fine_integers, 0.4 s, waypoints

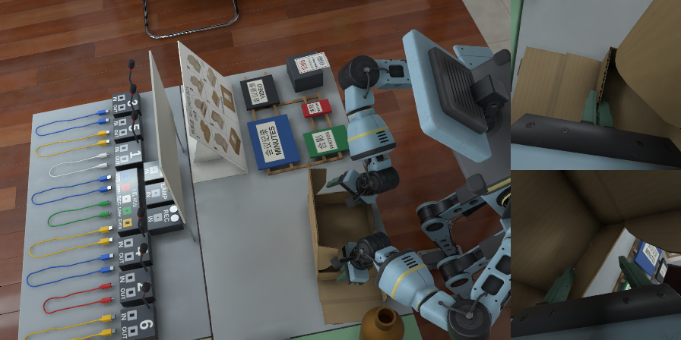R 490 -67 845, 46 -39 -80, 61 -51 60, 81. L 558 186 799, 40 -7 -91, -13 -99 2, 2. Base. Camera 773 825 2407, -2 -56 -83, -98 18 -10
48970,-6668,84541,22919,10690,3565,8075,55787,18572,79876,30253,-1879,6414,219,0,0,0

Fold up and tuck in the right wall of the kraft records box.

49493,-6474,83362,21741,15404,4049,7999,55741,18968,78807,30522,-1822,6143,0,-3,-9,0
